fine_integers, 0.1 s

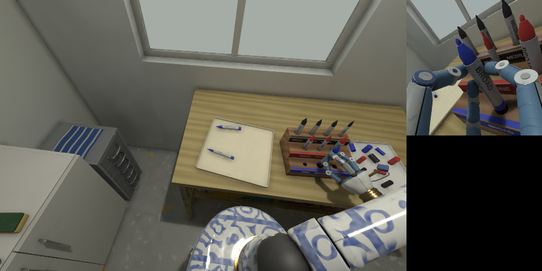R 446 -277 143, 85 53 2, 28 -41 -87, 23, tips 0 -18 146, 22 12 147, -14 6 145. Base. Camera 14 161 751, 61 8 -79, 13 -99 0
44551,-27729,14274,-16332,4094,-11897,2264,0,-1839,14565,2179,1217,14659,-1353,555,14501,0,0,0

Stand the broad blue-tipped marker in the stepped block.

44553,-27737,14165,-16199,4099,-11917,819,0,-1601,14478,1413,826,14393,-872,498,14319,-8,5,3
